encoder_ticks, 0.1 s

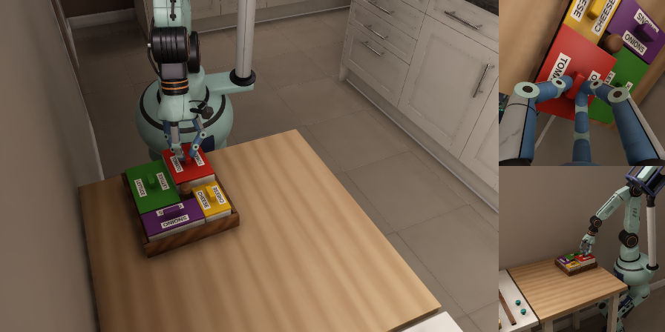R joints 9 -17 141 3 26 69, 309 -52 111, 31 -6 -95, 16 -98 12, 7, tips 0 -22 146, 6 3 146, -5 2 146. Torso joints 147. Base. Camera 1048 -93 744, -71 20 -68, 27 96 0
2153,1854,3655,2078,2342,2830,7,0,-22,146,6,3,146,-5,2,146,147,0,0,2048

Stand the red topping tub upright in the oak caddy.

2153,1861,3657,2080,2331,2828,10,0,-7,139,-14,-8,132,14,-8,132,147,0,0,2048
